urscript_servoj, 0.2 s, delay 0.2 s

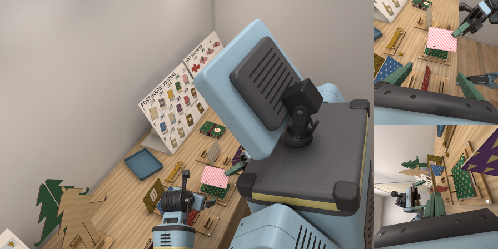R joints -19 39 -1 131 100 -27 4, 315 -183 103, 61 77 -20, 4 -28 -96, 1. L joints 52 27 -51 120 -114 74 -23, 366 -14 130, 0 -70 -71, -100 0 1, 110. Torso joints 472. Base. Camera 21 598 1056, 40 -66 -64, -89 -46 -7
servoj([-0.3350, 0.6816, -0.0240, 2.2900, 1.7452, -0.4760, 0.0727]) # right
rq_move(253) # right
servoj([0.9124, 0.4755, -0.8911, 2.0885, -1.9905, 1.2872, -0.3982]) # left
rq_move(0) # left
set_torso([0.472])
set_base([0.000, 0.000, 0.0000])

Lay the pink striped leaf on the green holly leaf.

servoj([-0.3595, 0.6202, -0.0499, 2.2372, 1.7216, -0.3857, 0.1623]) # right
rq_move(255) # right
set_base([0.000, 0.000, 0.0003])
